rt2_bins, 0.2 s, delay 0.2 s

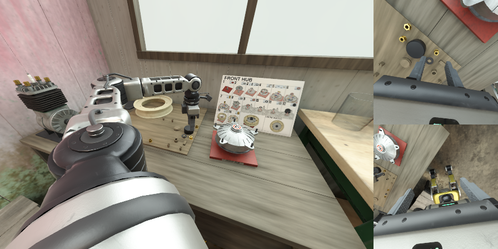R 341 25 488, 0 0 -100, 0 -100 0, 110. L 361 504 95, 0 1 -100, -37 -93 -1, 46. Base. Head 60 35. Camera 85 76 450, 42 71 -57, 86 -51 0

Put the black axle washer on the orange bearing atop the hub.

0 128 128 128 128 128 128 0 122 134 116 128 128 141 149 128 128 128 128 128
